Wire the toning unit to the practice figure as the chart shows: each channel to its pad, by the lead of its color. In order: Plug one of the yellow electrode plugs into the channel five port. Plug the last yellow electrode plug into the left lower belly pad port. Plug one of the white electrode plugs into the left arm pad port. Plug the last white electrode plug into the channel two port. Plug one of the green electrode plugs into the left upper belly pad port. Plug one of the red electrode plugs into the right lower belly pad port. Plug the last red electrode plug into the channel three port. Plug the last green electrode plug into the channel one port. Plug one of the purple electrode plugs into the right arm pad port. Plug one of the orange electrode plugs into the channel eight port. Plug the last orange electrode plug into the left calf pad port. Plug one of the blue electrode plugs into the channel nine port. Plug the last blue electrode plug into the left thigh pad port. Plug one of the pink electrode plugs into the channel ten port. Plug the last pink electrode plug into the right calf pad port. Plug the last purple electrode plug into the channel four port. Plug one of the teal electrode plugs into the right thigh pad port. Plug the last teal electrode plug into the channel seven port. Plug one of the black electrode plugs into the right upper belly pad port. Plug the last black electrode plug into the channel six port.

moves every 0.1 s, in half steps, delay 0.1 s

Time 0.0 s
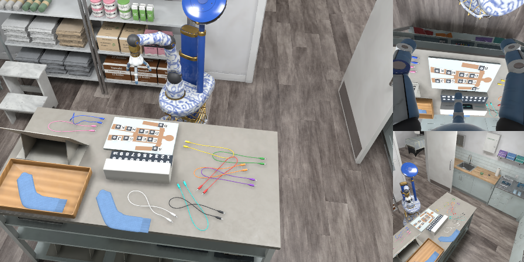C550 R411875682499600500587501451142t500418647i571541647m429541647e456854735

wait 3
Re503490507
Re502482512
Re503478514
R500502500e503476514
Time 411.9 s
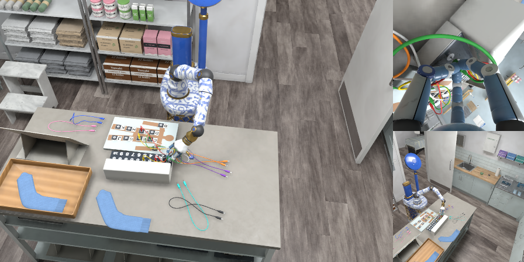C550 R467928554434569470436428473001t500495642i510501644m490502644e518847644

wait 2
R498500500
R498500500500500498500
hold
R498502500
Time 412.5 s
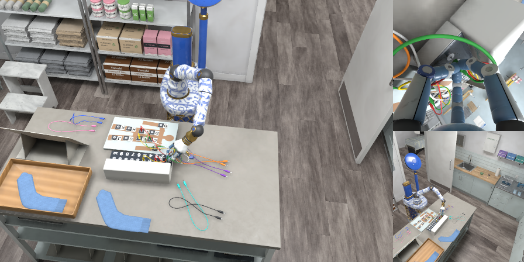C550 R467928554435570470436428473001t500495642i510501644m490502644e517847644

hold
R498502500
R498502500
hold
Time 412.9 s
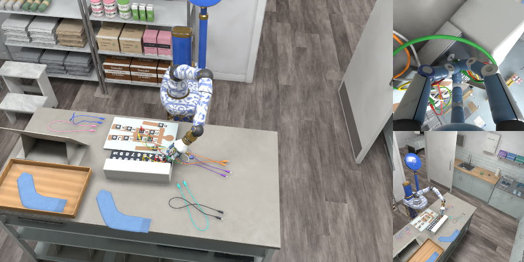C550 R467928554435570470436428474001t500495642i510502644m490502644e517847644

R498504500
hold
R498504500
hold
R500500500
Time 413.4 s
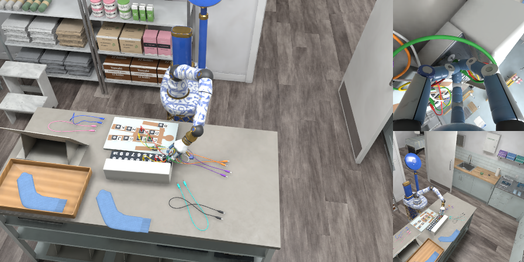C550 R467929554435570470436428474000t500495642i509502644m490502644e517847644

hold
hold
R498500500
hold
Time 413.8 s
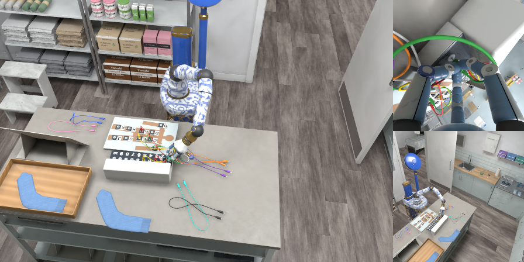C550 R467929554435570470436428474001t500495642i509502644m490502644e517847644

hold
Rt500518487i470486475m530486475
R498506500t500520486i468485472m532485472
R498512500t500520485i467485471m533485471
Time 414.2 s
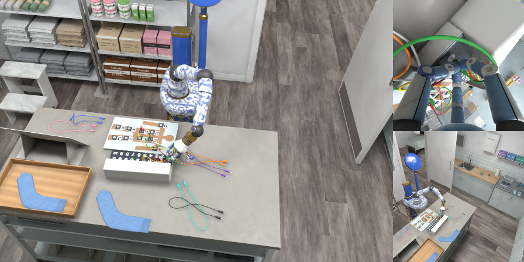C550 R467929554435570470436428474000t500495642i509502644m490502644e518847644

R498514500t500520485
R498514498
R498514500
R500516500
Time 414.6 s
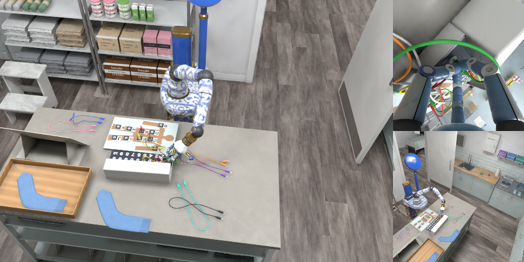C550 R467930554434569470436428474000t500497641i510502645m490503644e518848643

R500518500
R500518500
R500520500t500516489
R500520500
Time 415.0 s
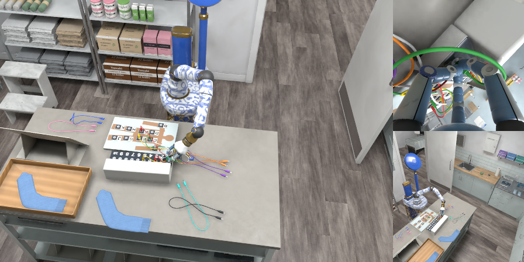C550 R467932554434569470436428474000t500500639i510503645m491505645e519849643

hold
Ri466483469m533481470
hold
hold
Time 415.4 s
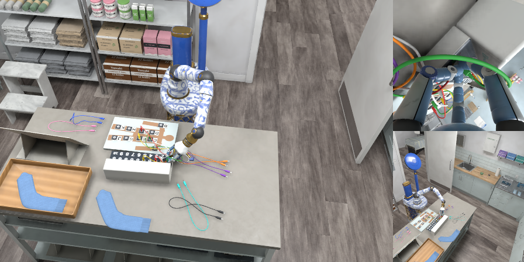C550 R468933554434569470436428474000t500501640i510502645m491505645e519850643

hold
R500500498500500500500
hold
hold
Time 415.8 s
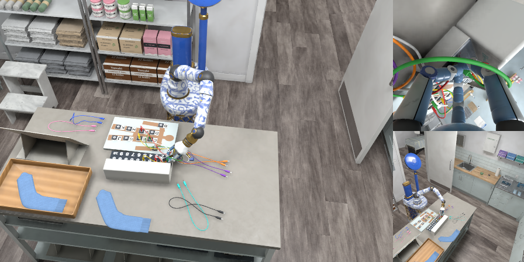C550 R468933554434569470436427474000t500500640i510501645m491504645e519850643

hold
R500500500
hold
Rt500516488i465485469
hold
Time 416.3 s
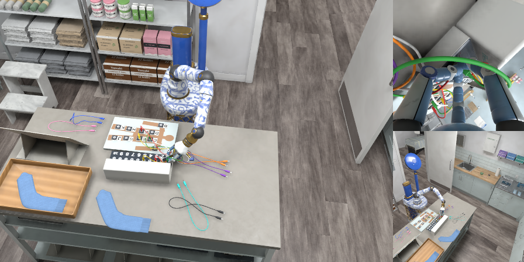C550 R468932554434569470436428474000t500500640i510501645m491504645e519850643

Ri466484469
R498504500t500512491i470487475m529484475
R498508500t500499500i484495490m515492490
Rt500487506i500504500m499501500
R498508500t500484507i504506502m495504502
hold
Rt500488505i502505501
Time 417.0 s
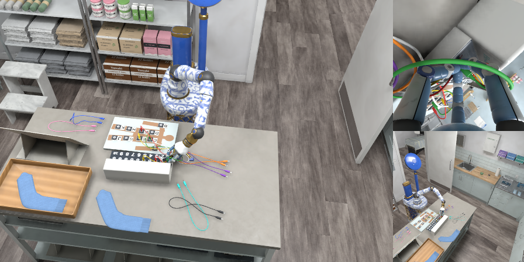C550 R468933554434569470436427474004t500495642i512504646m489505645e519850643

Rt500487505m498503501
Rt500485506m499501500
R500502500t500481506i502501500m498501500
R500500500i501500500m500499500
